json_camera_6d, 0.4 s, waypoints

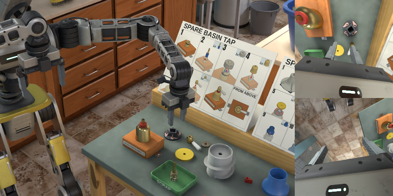R -313 -32 1348, 0 84 55, 82 -32 48, 110. L 105 79 1605, -3 81 58, 84 -29 46, 42. Base. Camera 1052, 0 -84 -55
{"right": {"position": [-0.313, -0.032, 1.348], "rotation": [-0.574, -0.447, 0.686, 0.819, -0.316, 0.479], "gripper": 0.110}, "left": {"position": [0.105, 0.079, 1.605], "rotation": [-0.540, -0.501, 0.676, 0.841, -0.291, 0.456], "gripper": 0.042}, "base": [0.000, 0.000, 0.000]}

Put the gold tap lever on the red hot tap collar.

{"right": {"position": [-0.313, -0.032, 1.348], "rotation": [-0.574, -0.447, 0.686, 0.819, -0.316, 0.480], "gripper": 0.110}, "left": {"position": [0.158, 0.126, 1.643], "rotation": [-0.540, -0.533, 0.651, 0.840, -0.298, 0.453], "gripper": 0.042}, "base": [0.000, 0.000, 0.000]}
